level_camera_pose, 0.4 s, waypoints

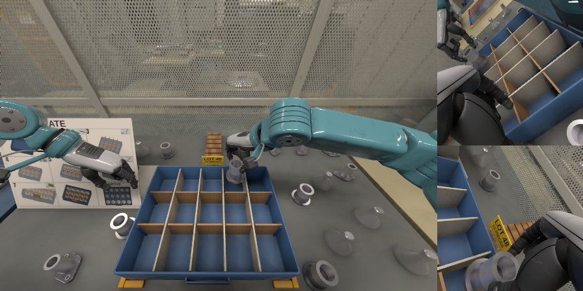R 55 338 297, 0 100 -1, -56 1 83, 22, tips 15 21 124, 15 72 125, 6 45 63. L -260 335 219, 0 100 0, -100 0 -7, 36, tips 15 -12 125, 15 -82 126, 6 -44 75. Base. Head 0 41. Camera 1351, 0 66 75, 100 0 0
R514584324500600499444501583022t500500500i500500500m500500500 L435584305500600500400500493036t500500500i500500500m500500500 B500500500 E500500

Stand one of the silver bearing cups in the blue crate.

R513592325500600500444500583007t501513498i502487497
